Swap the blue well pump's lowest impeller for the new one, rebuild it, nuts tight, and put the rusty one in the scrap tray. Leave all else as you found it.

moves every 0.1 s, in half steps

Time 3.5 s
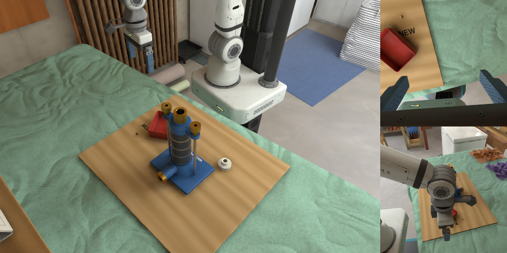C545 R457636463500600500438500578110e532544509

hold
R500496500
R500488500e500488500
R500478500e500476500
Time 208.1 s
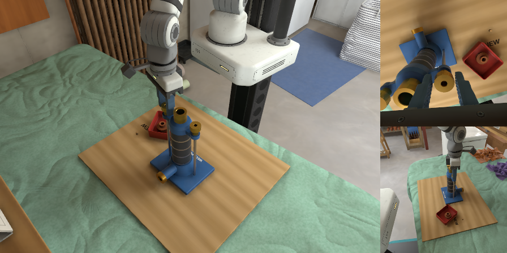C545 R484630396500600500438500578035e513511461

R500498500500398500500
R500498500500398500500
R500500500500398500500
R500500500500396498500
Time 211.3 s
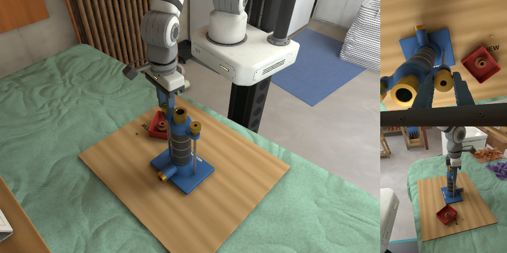C545 R484630396500600500445500583028e513510461

R500500498500602500500
R500500498500604500500
R500500498500604500500
R500500500502602500500
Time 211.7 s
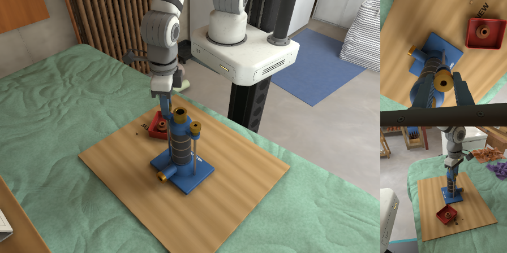C545 R484630396500600500518500598028e513510461

R500500500502600500500
R500500500500592500500
R500500500500582500500
R500500500500576500500
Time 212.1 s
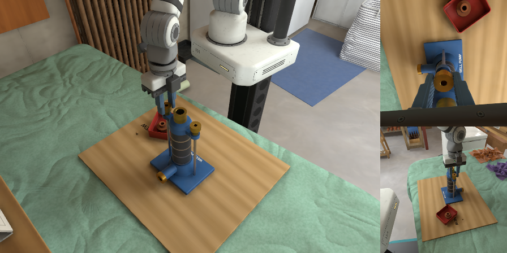C545 R484630396500600500575500566027e513510461

R500500500500576500500
R500500500500574500500
R500500500500570500500
R500500500500544500500
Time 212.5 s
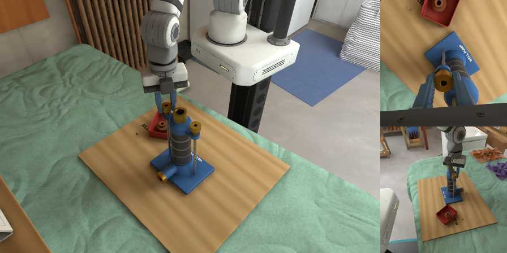C545 R484630396500600500598500522026e513510461

hold
R500500500500506500500
hold
R500500500500504500516
hold
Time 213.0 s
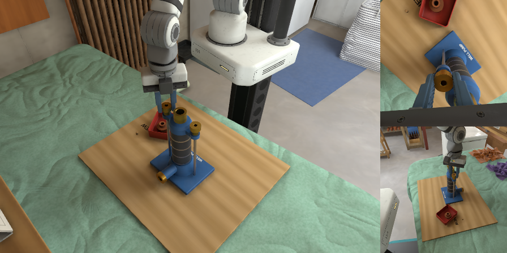C545 R484630396500600500598500520026e513510461

hold
hold
hold
hold
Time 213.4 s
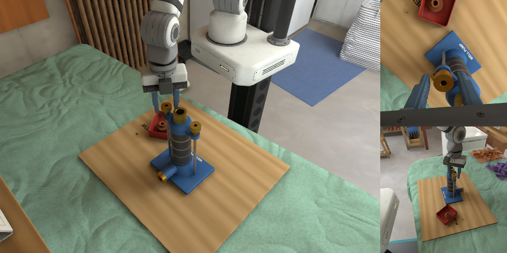C545 R484630396500600500598500519042e513510461

R500496500
R500482500
R500464500
R502448500500490500500
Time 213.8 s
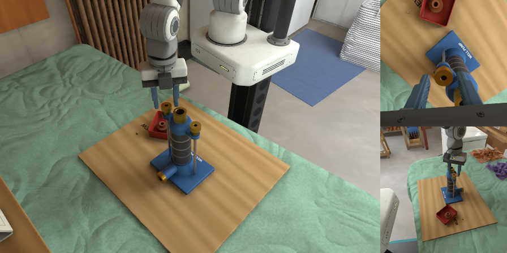C545 R484626396500600500598500518042e514509463

R505436495500476500500
R518436483500450500500
R532444471500426500500
R545458458502412500500
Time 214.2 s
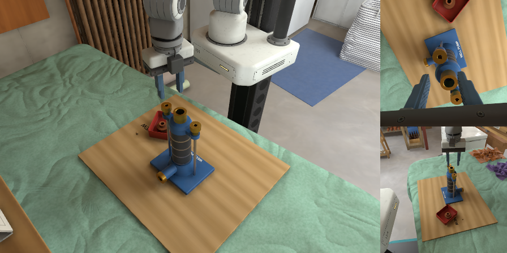C545 R489612391500600500581500559042e518506467

R550474451500408500500
R554498448500406498500
R554520450500408498500
R545538458500416500500
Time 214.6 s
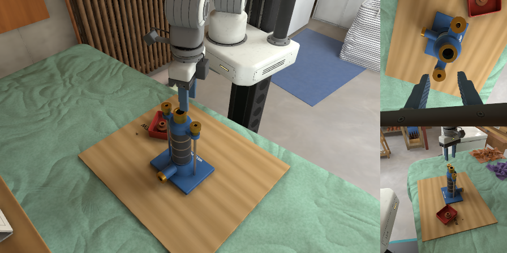C545 R500613380500600500525500597042e522509461

R534550467500428500500
R518560481500456500500
R507564493
R502554500
